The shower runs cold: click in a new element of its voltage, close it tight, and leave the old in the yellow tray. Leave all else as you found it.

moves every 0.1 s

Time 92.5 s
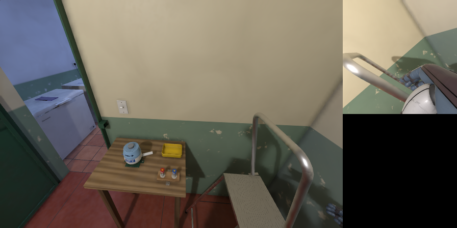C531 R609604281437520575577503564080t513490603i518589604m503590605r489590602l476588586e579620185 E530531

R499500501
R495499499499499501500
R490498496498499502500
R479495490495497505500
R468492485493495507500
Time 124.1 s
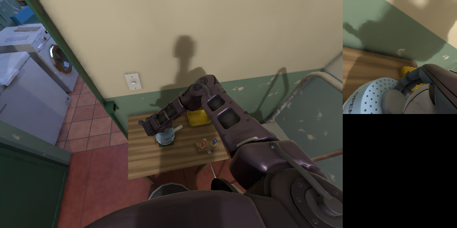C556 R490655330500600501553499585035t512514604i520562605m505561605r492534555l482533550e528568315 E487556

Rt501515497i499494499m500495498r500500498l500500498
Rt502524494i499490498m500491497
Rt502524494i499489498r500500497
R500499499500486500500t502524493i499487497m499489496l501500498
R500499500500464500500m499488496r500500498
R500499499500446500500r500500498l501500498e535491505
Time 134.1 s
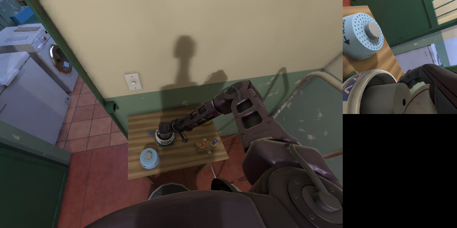C556 R490664330493591541401500485049t513510605i521571606m505571605r492533551l483533546e556571313 E487556

R499487499
R499476498500501500500r500500498l500500498
R500469497500502500500
R501462498500502500500e508468505
R505461496500503500500t503545482m500475492r500501499l500501499e517469501
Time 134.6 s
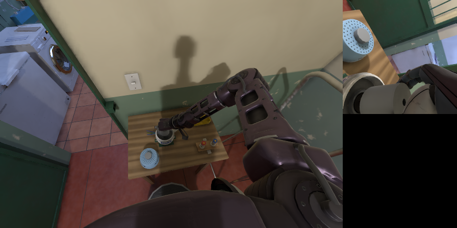C556 R490653330494591541401499487049t513510605i521571606m505571605r492533549l482533544e557560316 E487556

R515467489500503500500e528477495
R527477481500503500500e538488488
R539488474500503500500e551501478
R545497471500503500500t505545483r500501499l500501499e558510469
R545508472500503500500e556521462
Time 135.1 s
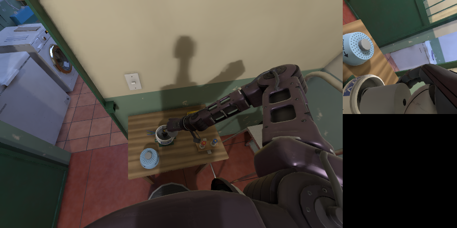C556 R504643321496591541400499492049t511509604i521571606m506571605r492534548l482534543e577556308 E487556

R538519475500503500500e546528461
R527534482500503499500e528536467
R518546488500503499500t506545483r499501499e512540475
R512554492500503500500e502542480
R508554495500502500500e496543481
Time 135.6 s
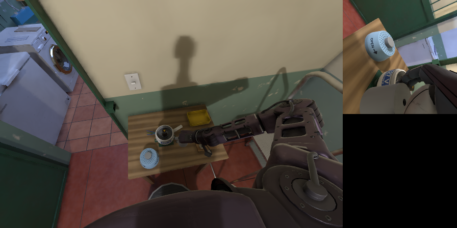C556 R517660314498591541400500497049t512509605i521571606m506571605r491536547l482535542e589573294 E487556

R504552496500502500500e492541482
R502546497
R500535498
R500525499
R499514499
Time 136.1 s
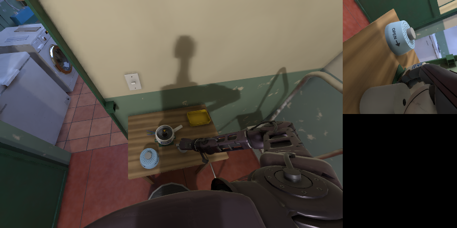C556 R519680313499591541400499498049t512509605i521571606m506571605r491536547l482535542e585589287 E487556

R499507499t507546482
hold
hold
R499500500500499500500t504543486i497477496m499478494
R499500500t501520497i498489499m500489498
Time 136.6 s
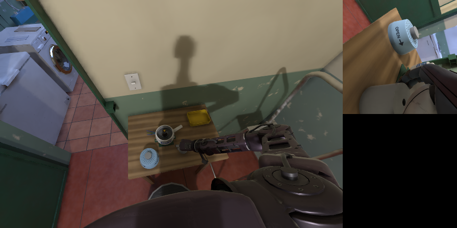C556 R519682313499591541400499498049t514509605i521571606m506571605r491536547l482535542e584591286 E487556

R499500500500498500500t499500500i500501500m500501500
Rt500498500i501503500m500503500
R500500500500498500500t500496499i501505500m500505500
Rt500486499i500512500m500512500r500499502l500500502
R499499500500498500500t499489499i499510500r500498505l500499502
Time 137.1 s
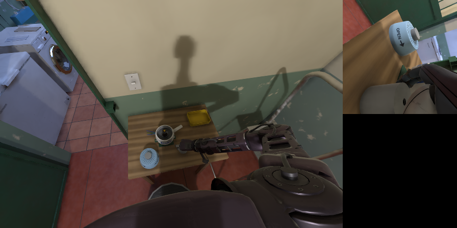C556 R519682313497591541400499495061t514503604i521578606m506577606r491535547l482535543e584591286 E487556

Rt499495500i499503500m500504500r500499504l501498505
R499494500t499502500i499495499m500496499r501498504l500499503
R499487500t500504501i499495500m500495500r500500504l501499504
R497475501500499500500l500500503
R494465502r500501503l501499502
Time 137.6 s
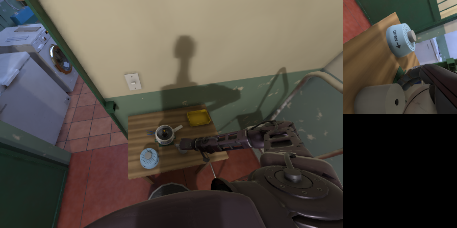C556 R519677313497591541400499494066t513499605i520578606m505579605r492534554l482533548e586587288 E487556

R489457505500498500500t500501500l500500501
R484454508500498499500r500500501l500500501
R477457513500497499500l500500501
R470464517500497500500
R463476522500496500500
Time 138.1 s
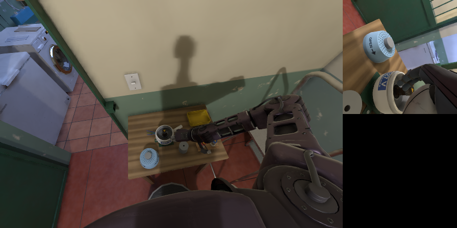C556 R510658318495591541401500490065t513500605i520578606m505578605r492534555l482533550e583571301 E487556

R458487525500496500500
R457498525500497500500
R459504523500497500500
R470511516
R481517510
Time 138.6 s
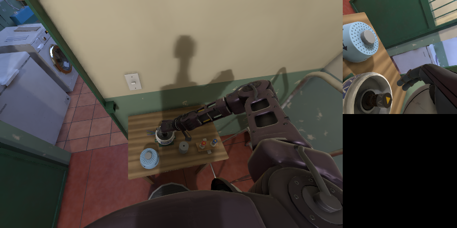C556 R492656329493591541401500485065t513500605i520578606m505578605r492534555l482533550e565569311 E487556

R491521503
R497520500
R499515499
R500509499
R499504499
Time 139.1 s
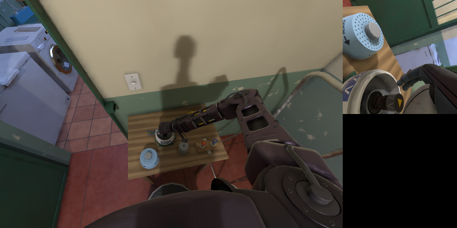C556 R490665330493591541401500485065t513500605i520578606m505578605r492534555l482533550e561576309 E487556

hold
hold
hold
Rt500504500i500497500m500495500
hold
Rt500504500i500497500m500495500
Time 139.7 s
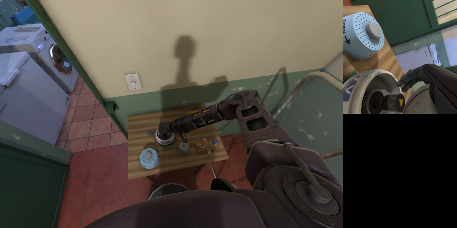C556 R490665330493591541401500485059t513503605i520576606m505574606r492534555l482533550e561577309 E487556

Rt500504500i500497500m500495500
Rt500504500i500497500m500495500
Rt500504500i500497500m500495500
Rt500504500i500497500m500495500
Rt500504500i500497500m500495500
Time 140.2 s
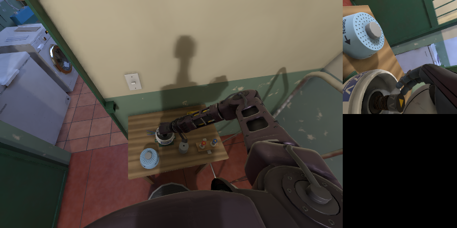C556 R490665330493591541401500485047t513509605i520571606m505567606r492534555l482533550e561577309 E487556

Rt500504500i500496500m500494500
Rt500504500i500496500m500494500
Rt500504500i500496500m500494500
Rt500504500i500495500m500494500
Rt500504500i500495500m500494500
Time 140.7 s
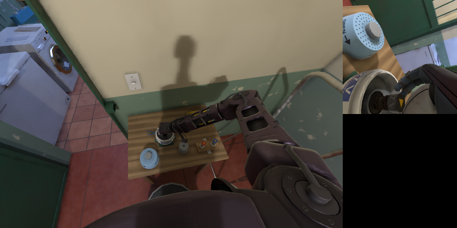C556 R490665330493591541401500485034t513514605i520565606m505558606r492534555l482533550e561577309 E487556

Rt500504500i500494500m500494500
Rt500504500i500494500m500499500
Rt500505500i500494500m500500499
Rt500505500i500494500
Rt500505500i500493500
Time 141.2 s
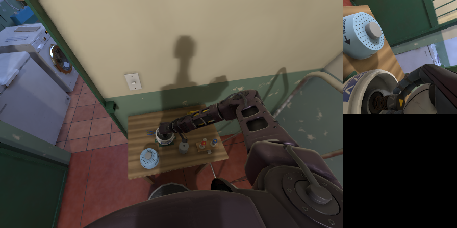C556 R490665330493591541401500485023t513521605i520557606m505557605r492534555l482533550e561577309 E487556

Rt500505500i500498500
Rt500505500i500499499
Rt501512496i499491497m500494498r500500499l500500499
Rt502524491i498484495m499487495r500500497l501500498
Rt504533484i497478492m499482492
Rl501500498
Rr500500498l501500498
R500498499r500500498
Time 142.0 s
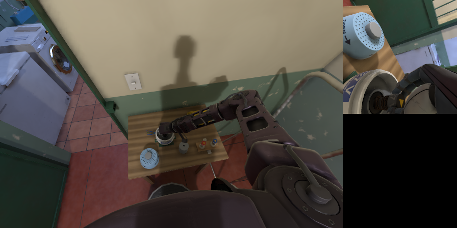C556 R490665330493591541401500485018t513525604i520555606m505555605r492534552l483533547e561577309 E487556

R499495499t503529486i498481493m499485493r500500498l500500498
R499492499t502523491i498484495m500488495r500500498l500500498
R499486500500502500500r500500498
R499478500500505500500r500500498l500501498e502481507
R504473502500509500500i497485495r500501498e507477506
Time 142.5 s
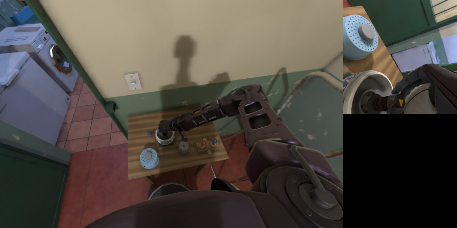C556 R490659330495591541401499489018t513524604i521554606m506555605r492534549l482533544e562573311 E487556

R511472506500513500500m499489495
R523478514500516500500l500501499
R534486521500517500500r500501499
R543494527500516500500
R548498529500516500500
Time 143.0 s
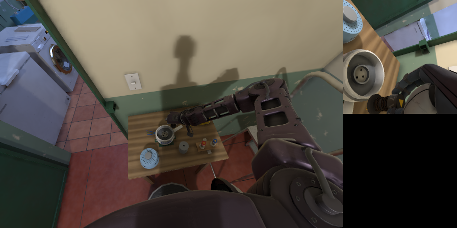C556 R505651339505591541401499514018t512524604i520554606m505555605r492535548l482535543e572565309 E487556

R549499530500517500500
R549499530500517499500e521495489
R548502530500517499500t503525491r499501499l500501500e516496491
R547506530501517499500e513500491
R544513528501516500500
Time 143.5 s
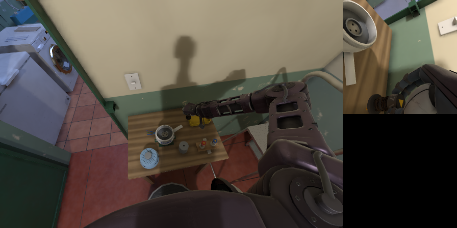C556 R526652353516591538408500539018t512524604i520554606m505555605r491536547l482535543e581564304 E487556

R542522526500516500500
R538529524500516500500t504528488i497484494m500488495
R535533522500516499500t505531486i497482493m499486494
R529530518501514499500t505534483i497480492m499485493
R521522513501510500500
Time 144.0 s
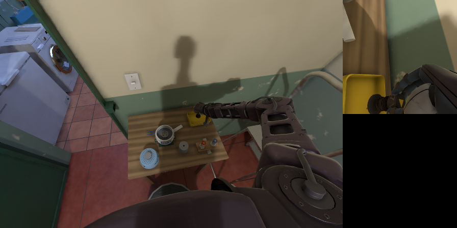C556 R546666365526591532422500563017t513524604i521554606m504555605r491536547l482536543e579575301 E487556

R512513507501506500500t505533484
R505505502m500484493
Rt504530486i496482493m500486494
Rt504524491i496485495m500489496
hold
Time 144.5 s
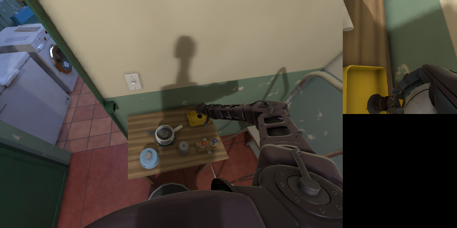C556 R549669367527591532424499566018t513524604i520555606m505555605r491536547l482536543e578579300 E487556

hold
hold
R498499499
hold
hold
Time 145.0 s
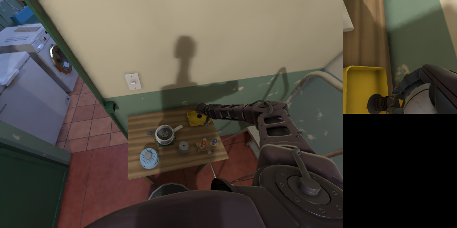C556 R548669367527591532424499566018t514524604i519555606m505555605r491536547l482536543e578579300 E487556

hold
R499507500498500501500t501523491i498486495m500491496
R499515500496500502500t501519493i499487496m500492497
R499523500495500502500t501517494i499488496m500494497
R499523501495500502500t501515496i499490497m500494498
R499517500t501514496m500495498
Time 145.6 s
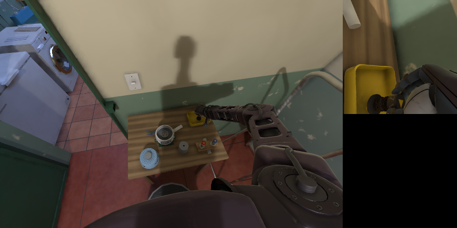C556 R548675367525593527424501565019t513523604i520554606m505555605r491536547l482536543e571584300 E487556

R499509499t501513496i498491497
Rm500496498
Rt501513497i499492498
Rm500496499
hold
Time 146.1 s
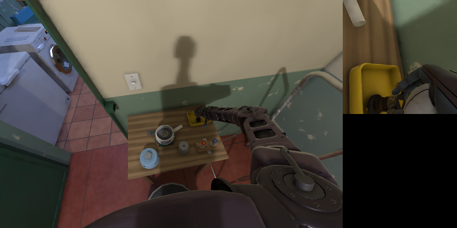C556 R548679367524594525424502565019t512522604i520554606m505555605r491536547l482536543e569587300 E487556

Rt502512497m500496499
Rt501506499i499496499m500498499
R500500499500501500500t500499500i499500500m500500499
R499500500500502500500t500498500i500502500m500502500
Rt500496500i500504500m500504500
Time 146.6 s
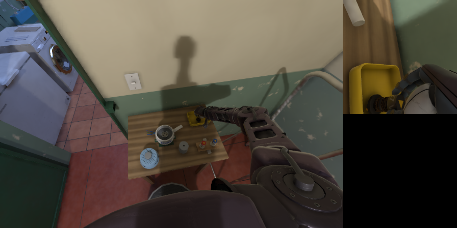C556 R548679367524594525425502566022t512520605i520555606m505556605r491536547l482536543e569587300 E487556

R499499500500502500500t500491499i500513499m500511500r500500501l500500501
Rt500490499i500513499m500510500r501497503l501498504
R500495499t500493500i500508500r500498505l500499503
R499489499t500497500i500502500r500499503l501498504
R500480497500501500500r500500502l500500502
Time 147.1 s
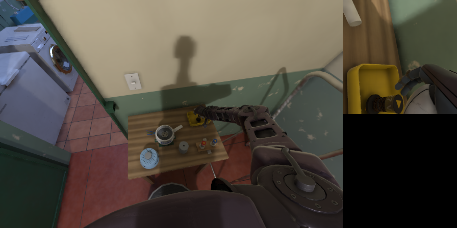C556 R548677367524594524426502568044t512511604i520568606m505567605r491534551l482534546e570585301 E487556

R501472493r500500502
R506471483498502502500l500500501
R512476470496502505500r500500502l500500501
R517485457493503508500r500500502l500500501
R521492448492504509500l500500501
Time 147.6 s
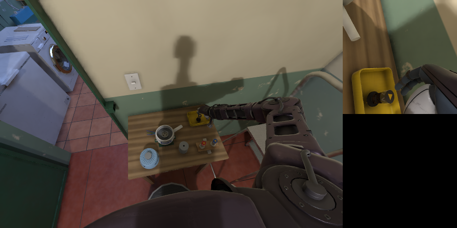C556 R553666357520596519429501570044t512511604i520567605m505567605r492534554l482534548e585573297 E487556

R522497443492504510500r500500502
R523498443492505510500
R522499443492505510500
R521499447492504509500
R518500454493503508500
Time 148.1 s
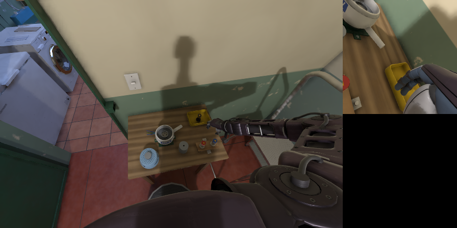C556 R563666330506600505434500575044t512511604i520567605m505567605r492534556l481534549e602569279 E487556

R513500467495502506500
R507500480497502503500
R503500492498501501500
hold
hold
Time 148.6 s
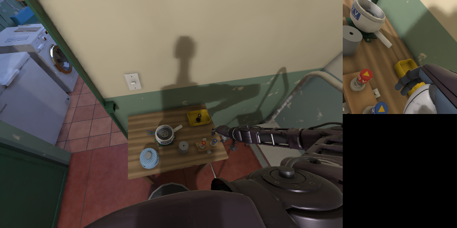C556 R567666321500600500436500577044t512511604i520567605m505567605r492534556l481534549e606568273 E487556

hold
hold
hold
R498503499t501504500i500498500m500499500l501499501
R498509499t501509500i499496500m500497500r500500498l501499500
R498517499t501503500i500498500m500499500r500500499l501499501
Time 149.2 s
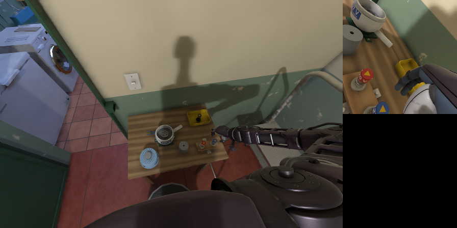C556 R567667321500600500436500577039t513514604i520566605m505566605r492534555l482533550e605570273 E487556

R499522500t500508499i500495499m500496499r500500499l500500499
R499524499t500497500i500501500m500500501r500500501l500500501
R499522499
R499517499
R499510500
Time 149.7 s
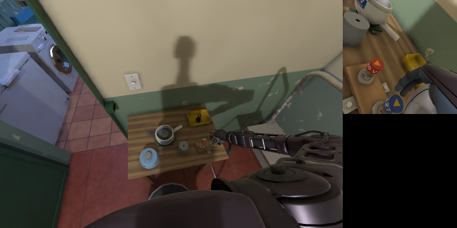C556 R566678321500600500436500577038t513514604i520565605m505565606r492534555l482533550e602579272 E487556

hold
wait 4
R499500500
R499500501
hold
hold
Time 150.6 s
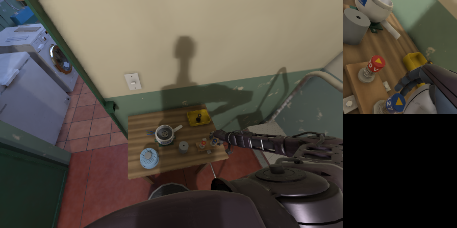C556 R567679321500600500436500577039t513514604i520565605m505565606r492534556l482533550e601580272 E487556

hold
Rt500505500i500495500m500494499
hold
Ri500495500m500494500
Rt500504500i500495500m500495500
Rt500503500i500495500m500495500
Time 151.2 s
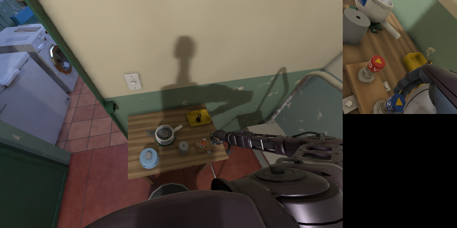C556 R567679321500600500436500577027t513519604i520559605m505558605r492534556l482533550e601580272 E487556

Rt500503500i500495500m500495500
Rt500504500i500495500m500495500
Rt499499500i500495500m500499500
Ri500494500m500501500
Rt500508499i500497499m500496499l500500499
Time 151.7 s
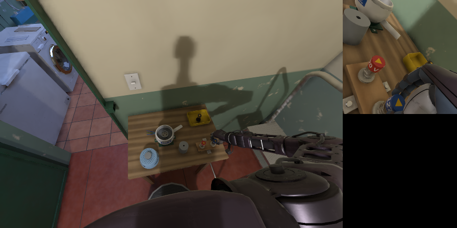C556 R567679321500600500436500577022t512519605i520553606m505555606r492534556l482533550e601580272 E487556

Rt502517496i499495498m500493497r500500498l500500498
Rt502514497i499497498m500494498l501500498
Rt502514496i499495498m500494497r500500497l501500498
R499497499i499494498m500493497l501500498
R499493499i499493498r500500498
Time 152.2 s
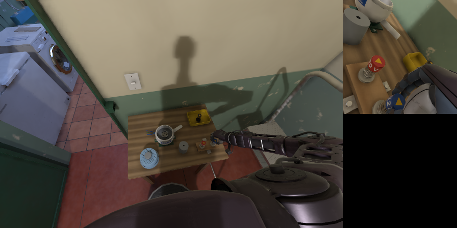C556 R566679321500600500436500577019t514522604i520554605m505554605r492534553l483533548e601580272 E487556

R499484500t500514496r500500498l500500498
R498475501r500500498l500500498
R495464501m499492497r500500498
R489458501t501515496r500500498l500501498
R477459502t501516496i499492498r500500498
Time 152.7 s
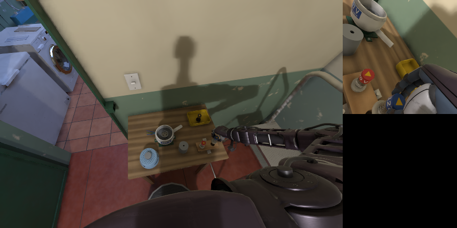C556 R565666321500600500436500577019t513522604i520553605m505554605r492533550l482533545e605568273 E487556

R464464504t501518494i498491497m500491496r500501498e499475516
R453470506t501519494l500501499e493485521
R447474507l500501499e488493524
R443481508r500501499e484502526
R442488508e479509528
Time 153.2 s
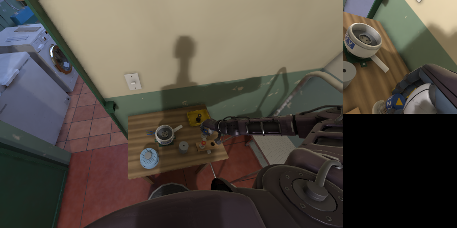C556 R544652324500600500436500577018t513522604i520553605m505554605r492534548l482535543e602562283 E487555

R441494508e473514531
R440497507e468515533
R439499507r499501499e464517532
R438499508e460516531
R439499508e457515529
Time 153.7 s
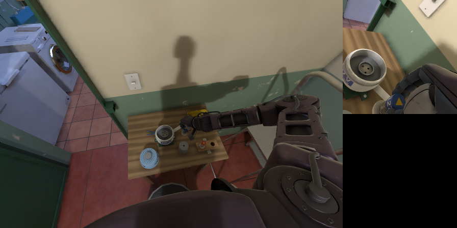C556 R516650327500600500436501577018t513522604i520553605m505554605r491536547l482535543e586570298 E487556

R441500507e455514526
R446505506e458515520
R453510505501500501500e460515515
R467517503e468517508
R479521502
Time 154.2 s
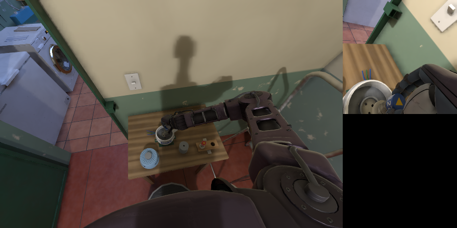C556 R492654330500600500436500577018t513522604i520553605m505554605r491536547l482535543e566577307 E487556

R490518500
R496511500
R499505499
hold
hold
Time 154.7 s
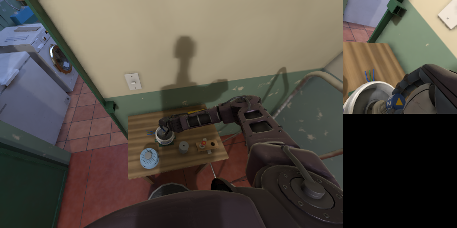C556 R489659331500600500436500577018t513522604i520553605m505554605r491536547l482535543e563581307 E487556

hold
hold
hold
R499500498
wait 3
R499500499500499499500
R499503499500497499500
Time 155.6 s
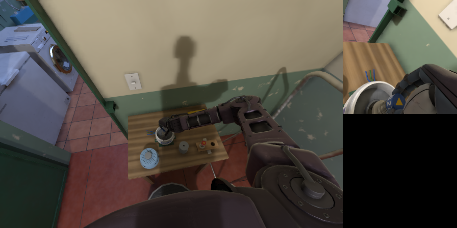C556 R489660331500600500435500576018t513522604i520553605m505554605r491536547l482535543e562581307 E487556

R499505499500497499500
R499506498
R499506498500499500500
R499506499
R499506499
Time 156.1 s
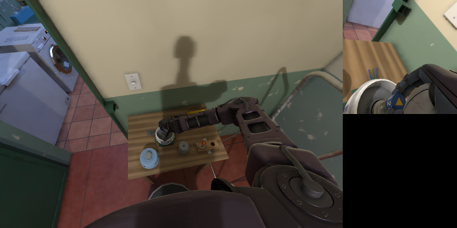C556 R489663330500600500433500575018t513522604i520553605m505554605r491536547l482535543e561582307 E487556

R499505499
R500504499
hold
hold
R499500499
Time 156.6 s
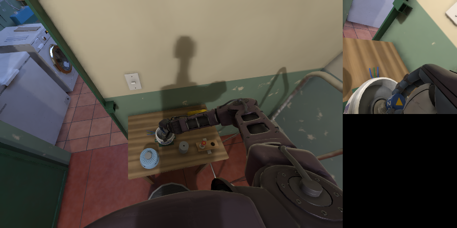C556 R489664330500600500433500575018t513522604i520553605m505554605r491536547l482535543e561583306 E487556

hold
Rt501519494i499490497
R499501499t502530487i498485494m499485493
R499503499t504536482i497482492m499482491
R500505499t504537482i497480492m499480491
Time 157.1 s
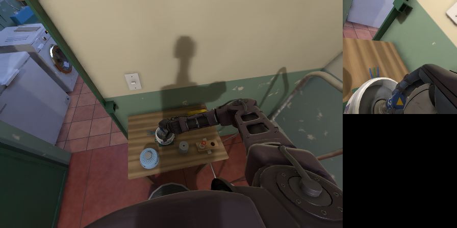C556 R489665331500600500433500575017t513523604i519553605m505553605r491536547l482535543e561583306 E487556

R500507499
R500508499
R500510499
R500512499
R500513499
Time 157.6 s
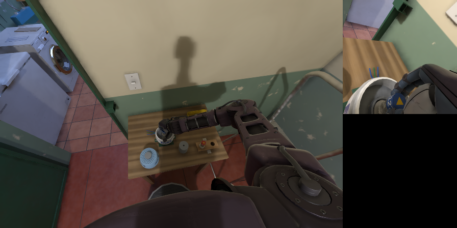C556 R489665331500600501433499575017t513523604i521551605m506553605r491536547l482535543e560584307 E487556

R499501501500500500500
R499500500
hold
R499502499500500499500
hold
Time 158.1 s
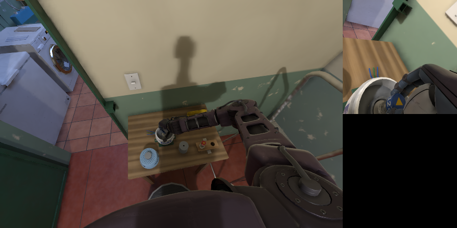C556 R489665331500600501434500575017t513522604i522551605m506553606r491536547l482535543e561584306 E487556

hold
hold
R500500498t504533485i496485494m498483491r500501500
R500498498t503529488i496487495m498485493
R499496498t502525491i497489496m498487494
Rt502523492
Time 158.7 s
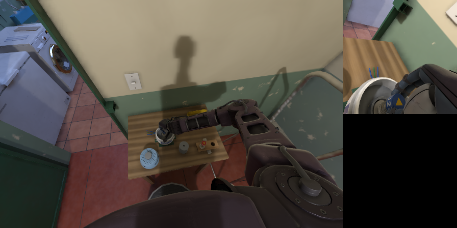C556 R489664330501600501433500575017t513522604i520552605m505553606r491536547l482535543e561584305 E487556

Rt502522492i498489496m499488494
R500497499500500500500t502521493i498490496m500489495
Rt502520494
Ri498490497
R499499498
hold
hold
hold
R499499499
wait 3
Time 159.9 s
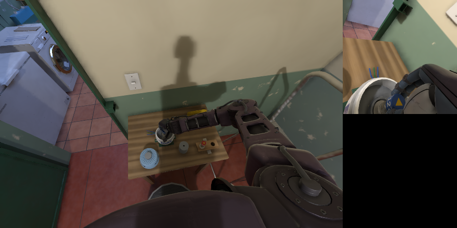C556 R489664330500600500433500575019t512521605i520552605m506553606r491536547l482535543e561584306 E487556

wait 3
Rt501520493
Rt500516495i498493497m500491496
Rt500506499i499497499m500497499
R500497498500499500500t500499500i500501500m500501500
R500497498500498500500t500497500i500503500m500503500
R500497499500498500500t500496500i500505500m500505500
R500498499500498500500t500486499i501517499m500515499r500500502l500499503
R500499499500498500500t500477499i500527499m500525499r500498505
